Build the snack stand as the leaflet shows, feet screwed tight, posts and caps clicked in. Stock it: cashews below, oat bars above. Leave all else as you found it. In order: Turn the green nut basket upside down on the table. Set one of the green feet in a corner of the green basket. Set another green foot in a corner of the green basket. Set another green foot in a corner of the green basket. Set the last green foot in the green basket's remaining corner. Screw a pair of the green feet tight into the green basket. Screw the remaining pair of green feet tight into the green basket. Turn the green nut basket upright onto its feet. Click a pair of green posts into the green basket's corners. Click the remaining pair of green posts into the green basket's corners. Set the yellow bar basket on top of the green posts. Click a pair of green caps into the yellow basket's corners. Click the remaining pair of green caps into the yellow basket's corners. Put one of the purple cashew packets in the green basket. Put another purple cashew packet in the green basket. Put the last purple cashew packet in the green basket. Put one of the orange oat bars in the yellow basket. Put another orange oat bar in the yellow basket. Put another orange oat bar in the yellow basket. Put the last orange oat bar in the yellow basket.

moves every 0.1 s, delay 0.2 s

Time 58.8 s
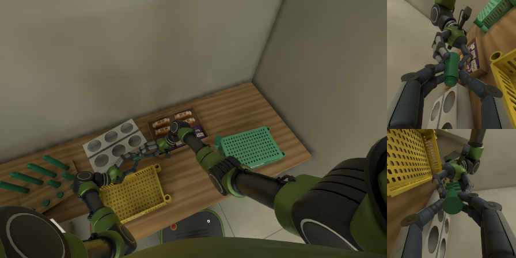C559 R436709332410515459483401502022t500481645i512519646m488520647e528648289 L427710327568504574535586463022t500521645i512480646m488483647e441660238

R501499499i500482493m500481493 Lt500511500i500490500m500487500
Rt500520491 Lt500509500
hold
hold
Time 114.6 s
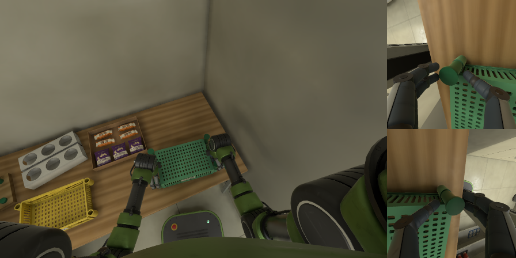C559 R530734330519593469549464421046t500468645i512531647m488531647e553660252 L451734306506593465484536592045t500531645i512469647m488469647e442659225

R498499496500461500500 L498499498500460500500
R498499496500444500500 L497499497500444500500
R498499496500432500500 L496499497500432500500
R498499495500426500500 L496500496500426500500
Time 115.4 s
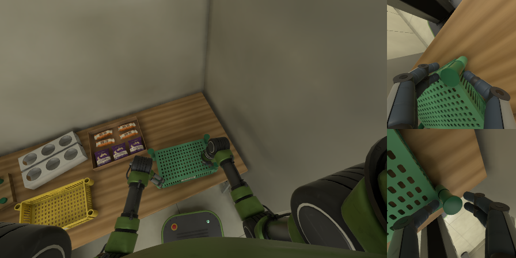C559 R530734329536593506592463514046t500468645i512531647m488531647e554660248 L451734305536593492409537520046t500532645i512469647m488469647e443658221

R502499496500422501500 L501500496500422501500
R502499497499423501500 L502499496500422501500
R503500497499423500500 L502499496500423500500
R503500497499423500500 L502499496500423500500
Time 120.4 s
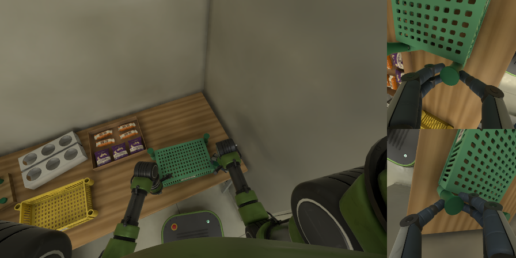C559 R531733329479593530446464576024t500481644i512520646m488522646e555659244 L451733305492593536522537410023t500520644i512480646m488481646e441658217

R497499499500578501500 L496500499500578501500
R496499500500578501500 L496500500500578501500
R496500501500578501500 L496499501500578501500
R497500502500578501500 L496499502500578501500
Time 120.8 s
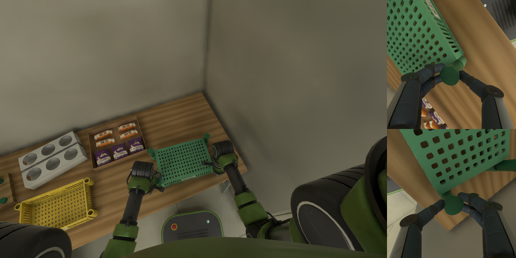C559 R530733329509593535522464591023t500481644i512520646m488522646e555659245 L451734305522593530446537425023t500520644i512480647m488481646e442658218

R498500503500578501500 L497499503501578501500
R498500504501578501500 L498499504501578501500
R499500504501578500500 L499499504501578500500
R500501504501578500500 L500499504501578500500
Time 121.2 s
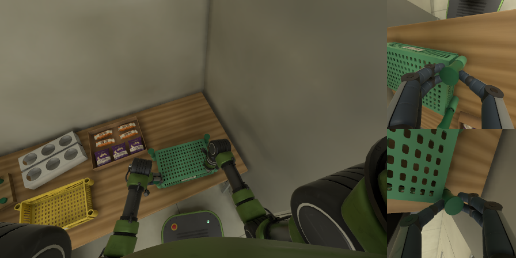C559 R530733329532593516583464543023t500481644i512520646m488522646e554660248 L451734305536593502407537492023t500519644i512480647m488480646e443658221

R501500505502578499500 L502499504501578500500
R501500505502577499500t500515495i500487496m500489497 L503499503501577500500t500486495i500515495m500515495
R502500505502569499500t500505499i500495499m500496499 L503500503501569499500t500495499i500505499m500505499
R502500504502557500500t500499500i500501500m500501500 L503500502501557499500t500501500i500499500m500499500
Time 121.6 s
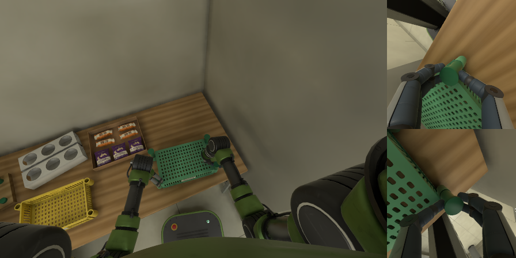C559 R530734329533593485587464466023t500481644i512520646m488522646e553660251 L451734305525593474433537565023t500519644i512480647m488480646e442659224

R501500503501537500500t500498500i500502500m500502500 L502500502501537499500t500502500i500498500m500498500
R501500502501520500500t500497500i500503500m500503500 L502500501501520499500t500503500i500497500m500497500
Rt500496500i500504500m500503500 Lt500504500i500496500m500496500
Rt500491501i500509500m500508500 L501499500t500510500i500491499m500490499
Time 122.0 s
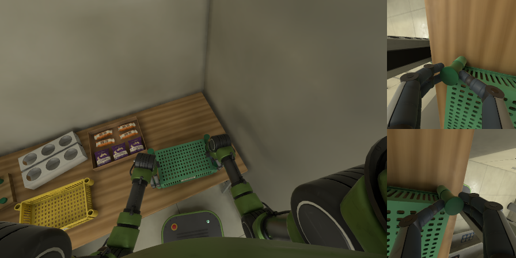C559 R530734330520593470553464423028t500479644i512522647m488525646e553660252 L451734306506593464480537591028t500522644i512477647m488478647e442659225

Ri500507500 Lt500508501m500492500
Rt500494501i500505500m500503500 Li500495500m500495500
hold
R500499499501492501500 L500500498502493500500
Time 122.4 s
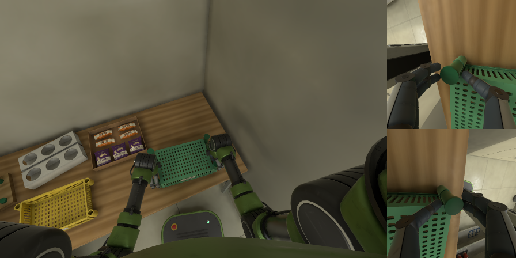C559 R530734330519593470549464421043t500470645i512529647m488531646e553660252 L451734306506593464484536592044t500531645i512470646m488469647e442659225

R499500498503479502500t500499500 L499500498505479501500
R499501496506462505500 L499501497507462503500
R499501495507446509500 L499501496510446506500
R500502494507435512500 L499502496511435509500
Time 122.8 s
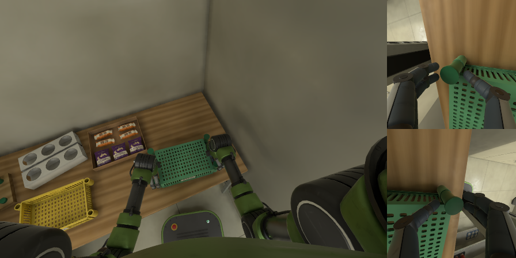C559 R530734330521594473559466427045t500469645i512531647m488531646e553660250 L451734306509594467473534590046t500532645i512468647m488469647e442659223

R501502496506429515500 L499502496511429511500
R501503497504426517500 L500502498510427514500
R501502500501425518500 L500503499507426516500
R500502501498430516500 L500502500505431516500
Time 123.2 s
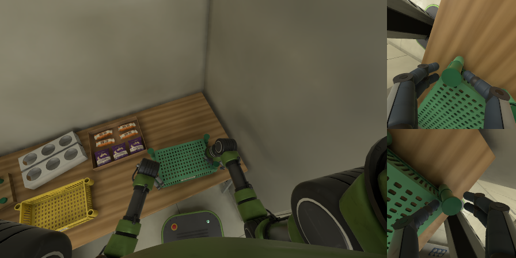C559 R530735329520598495596479482046t500468645i512531647m488531646e554659247 L451735305517598487418521553046t500532645i512468647m488469647e440658220

R500501501496439514500 L500502500502439514500
R500501500496455510500 L500501500500455511500
R500500499497473506500 L500500499499473506500
hold
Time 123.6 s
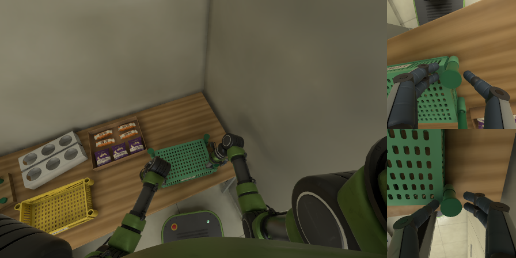C559 R530736329504600502585496553046t500468645i512531647m488531646e552660255 L451736305504600500401504484046t500532645i512468647m488469647e441659228

hold
hold
R500499499
L500500500500500500500
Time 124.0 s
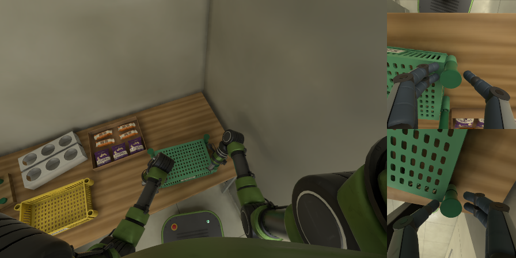C559 R530736329500600500575500567046t500468645i512531647m488531646e552660257 L450736305500600500405500468046t500532645i512468647m488469647e442659230

hold
Rt500505500i500495500m500495500 Lt500495500i500506500m500505500
R498500499
R498499498500499500500t500505500i500495500 L499500498500500501500t500495500i500506500m500505500
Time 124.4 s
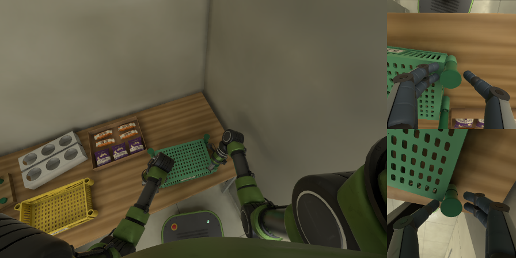C559 R530736329500600500575500567046t500468645i512530647m488531646e552660257 L450736305500600500405500468046t500531645i512469647m488469647e442660231

Rt500505500i500495500m500495500 Lt500495500i500506500m500505500
Rt500505500i500495500 Lt500495500i500506500m500505500
Rt500505500i500495500m500496500 Lt500496500i500506500m500505500
Rt500505500i500495500m500496500 Lt500496500i500506500m500505500
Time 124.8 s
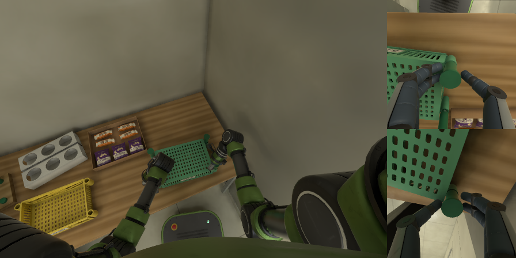C559 R530736329500600500574500567033t500475645i512524647m488525646e552660257 L450736305500600500405500468032t500525645i512476647m488475647e442660231

Rt500505500i500495500m500496500 Lt500496500i500506500m500505500
Rt500505500i500495500m500496500 Lt500496500i500506500m500505500
Rt500499500i500495500m500496500 Lt500496500i500501499m500501500
Rt500499500i500500499m500496501 Lt500485494i500513495m500513496
